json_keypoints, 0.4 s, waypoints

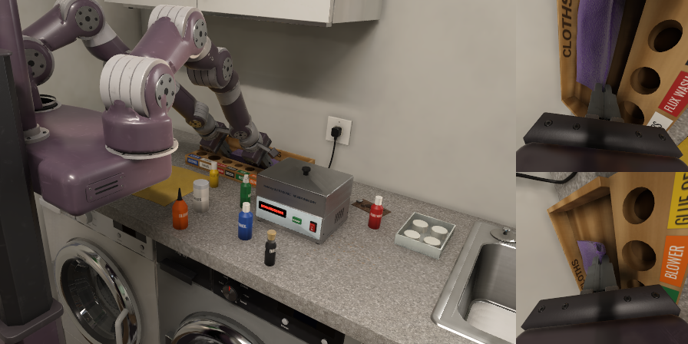R 665 -78 47, 67 -1 -74, -74 -1 -67, 4. L 660 90 46, 67 1 -74, -74 0 -67, 4. Base. Camera -429 -779 579, 76 51 -40, 57 -82 5
{"right": {"points": [584.0, -77.0, 136.0, 673.8, -78.1, 55.5, 655.9, -78.3, 39.1]}, "left": {"points": [579.3, 88.3, 135.3, 650.6, 89.6, 38.0, 668.5, 89.5, 54.2]}, "base": [0.0, 0.0, 0.000]}

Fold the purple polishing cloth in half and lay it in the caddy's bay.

{"right": {"points": [581.2, -77.1, 134.3, 670.3, -78.1, 53.3, 655.7, -78.3, 39.6]}, "left": {"points": [577.1, 89.1, 133.9, 650.4, 89.6, 38.3, 665.2, 89.5, 51.7]}, "base": [0.0, -0.1, 0.000]}
